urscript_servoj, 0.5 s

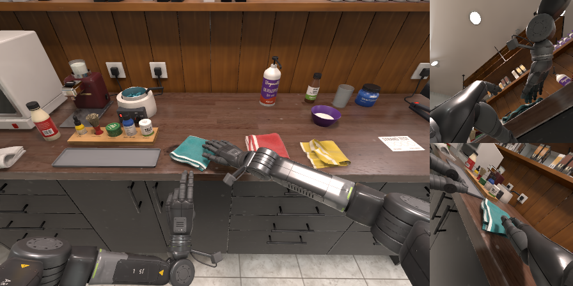R joints 62 28 -78 83 40 -30 30, 595 -20 899, 27 22 -94, 74 57 35, 30, tips 56 104 74, 27 143 96, 4 153 102, -17 145 97, -40 123 85. L joints 47 25 -107 88 -75 -99 121, 486 79 921, 99 -1 -12, -12 0 -99, 96, tips 15 12 123, 24 -106 124, 6 -106 126, -10 -40 66, -21 -39 59. Torso joints 342. Base. Head 0 39. Camera 84 0 1444, 77 0 -64, 0 -100 0
servoj([1.0762, 0.4965, -1.3555, 1.4447, 0.6965, -0.5321, 0.5297]) # right
rq_move(176) # right
set_thumb([0.056, 0.104, 0.074]) # right
set_index([0.027, 0.143, 0.096]) # right
set_middle([0.004, 0.153, 0.102]) # right
set_ring([-0.017, 0.145, 0.097]) # right
set_little([-0.040, 0.123, 0.085]) # right
servoj([0.8210, 0.4355, -1.8631, 1.5312, -1.3124, -1.7211, 2.1107]) # left
rq_move(0) # left
set_thumb([0.015, 0.012, 0.123]) # left
set_index([0.024, -0.106, 0.124]) # left
set_middle([0.006, -0.106, 0.126]) # left
set_ring([-0.010, -0.040, 0.066]) # left
set_little([-0.021, -0.039, 0.059]) # left
set_torso([0.342])
set_base([0.000, 0.000, 0.0000])
set_head([-0.0015, 0.6820])

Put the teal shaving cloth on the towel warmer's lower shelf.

servoj([1.0424, 0.4655, -1.3506, 1.4060, 0.6562, -0.5098, 0.5362]) # right
rq_move(178) # right
set_middle([0.005, 0.153, 0.102]) # right
set_ring([-0.017, 0.145, 0.098]) # right
set_little([-0.040, 0.123, 0.086]) # right
set_thumb([0.015, 0.013, 0.123]) # left
set_middle([0.005, -0.106, 0.126]) # left
set_little([-0.022, -0.040, 0.059]) # left
set_base([0.000, 0.000, -0.0003])
set_head([0.0005, 0.6801])
